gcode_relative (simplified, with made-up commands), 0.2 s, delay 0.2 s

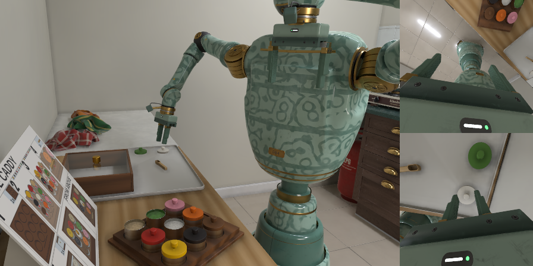R 195 -556 880, 23 -3 -97, -10 -100 0, 36. L 357 151 1222, -1 -1 -100, 0 -100 1, 110. Base. Camera 1019 510 1296, -68 -68 -27, -71 70 2

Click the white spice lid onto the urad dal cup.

G4 P0
